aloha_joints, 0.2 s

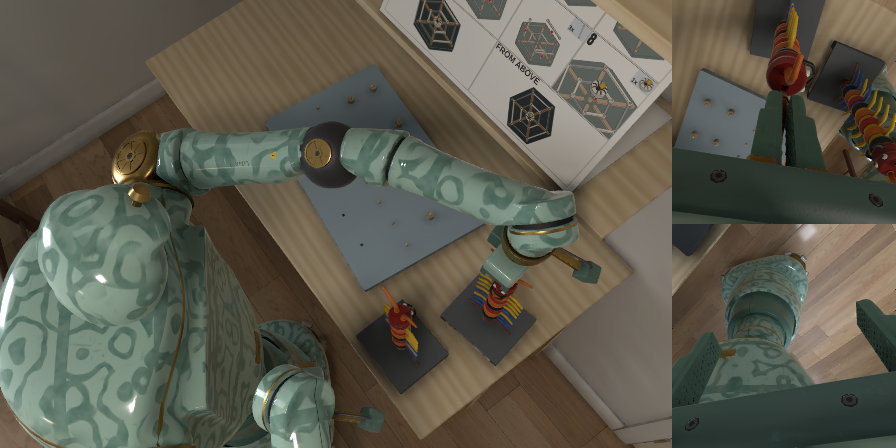R joints 116 46 -80 139 -102 116 -123, 282 -160 293, 0 0 -100, 0 -100 0, 110. L joints 116 -8 -112 31 -101 121 -56, 590 26 300, -4 3 -100, -78 -63 1, 5. Torso joints 341. Base. Camera 399 -243 1187, -6 40 -92, 99 -10 -11
[2.024, -0.145, -1.948, 0.539, -1.763, 2.103, -0.970, 0.05, 2.032, 0.803, -1.405, 2.434, -1.775, 2.027, -2.148, 1.00, 0.341, 0.000, 0.000, 0.000]

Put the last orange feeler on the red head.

[2.013, -0.144, -1.946, 0.545, -1.764, 2.090, -0.958, 0.00, 2.032, 0.804, -1.405, 2.434, -1.775, 2.027, -2.149, 1.00, 0.341, 0.000, 0.000, 0.000]
